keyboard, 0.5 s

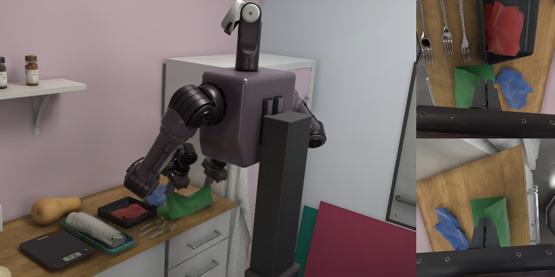R 40 721 1814, -27 88 39, 63 47 -62, 2. L -118 714 1683, -34 89 30, -61 -45 65, 2. Base. Camera 1708, 2 27 96, 100 -6 0

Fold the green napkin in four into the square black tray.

R> a9 f13 w10 k3 e1 l3 L> a11 f13 w15 k5 e1 l3
